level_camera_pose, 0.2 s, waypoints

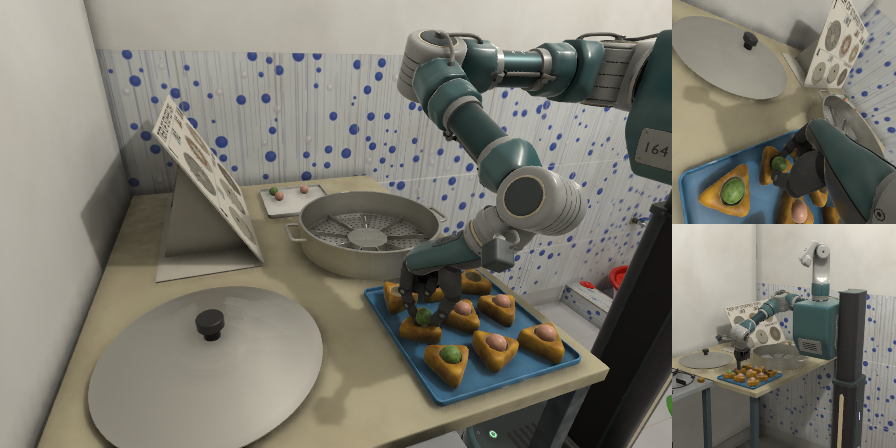R 137 350 421, 1 100 0, -83 1 55, 9, tips 15 29 124, 16 62 125, 7 44 69, -10 41 61, -22 40 55. Base. Camera 1194, 1 45 89, 100 -3 0
R534588355501600500417501555009t500500500i500500500m500500500r500500500l500500500 B500500500

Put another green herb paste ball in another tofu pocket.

R534587355501600500417501555010t500499500i500501500r500500501
